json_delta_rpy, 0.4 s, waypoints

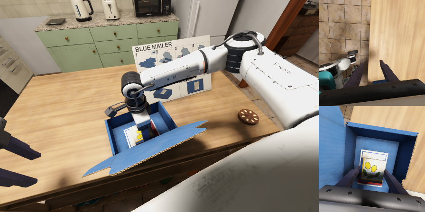R 424 -86 878, 0 0 -100, 100 0 0, 90. L 370 229 1011, 1 0 -100, 100 0 1, 60. Base. Head -26 49. Camera 141 -34 1365, 59 -29 -75, -43 -90 0

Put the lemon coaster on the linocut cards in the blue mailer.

{"right": {"position": {"x": 0.0, "y": 0.1, "z": -1.1}, "rotation": {"roll": 0.0, "pitch": -0.1, "yaw": 0.0}, "grip": 0.82}, "left": {"position": {"x": -0.1, "y": 0.0, "z": 0.1}}}
